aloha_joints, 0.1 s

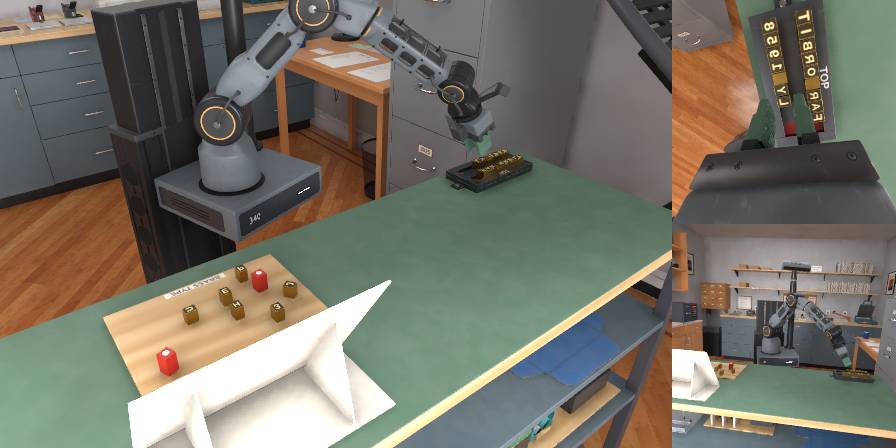R joints -35 36 88 31 35 121, 510 383 941, 16 47 -87, 95 -32 0, 25. Torso joints 469. Base. Camera 975 -764 1442, -53 67 -51, 79 61 -2
[-0.610, 0.631, 1.539, 0.542, 0.608, 2.114, 0.27, 0.469, 0.000, 0.000, 0.000]

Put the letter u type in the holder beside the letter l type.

[-0.543, 0.485, 1.733, 0.556, 0.549, 2.128, 0.27, 0.469, 0.000, 0.000, 0.000]
